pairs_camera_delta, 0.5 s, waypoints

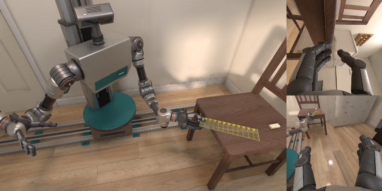R -446 184 739, 94 35 5, -17 57 -80, 126, tips 0 -75 145, 23 74 147, 0 74 147, -23 74 147. L 345 156 971, 93 14 -34, -11 -77 -63, 14, tips 0 18 145, 23 -14 146, 0 -14 146, -23 -14 146. Base. Camera 1221, -3 -76 -65

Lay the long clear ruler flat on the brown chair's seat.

R: position x=+0 y=+0 z=+0 | L: position x=-26 y=-7 z=+7 rotation rx=+0.8 ry=-0.5 rz=+2.3 grip=+31 thumb thumb_x=+0 thumb_y=+17 thumb_z=+0 index index_x=+0 index_y=-19 index_z=+0 middle middle_x=+0 middle_y=-19 middle_z=+0 ring ring_x=+0 ring_y=-19 ring_z=+0 | base forward=+0 left=+0 turn_left=+0.0
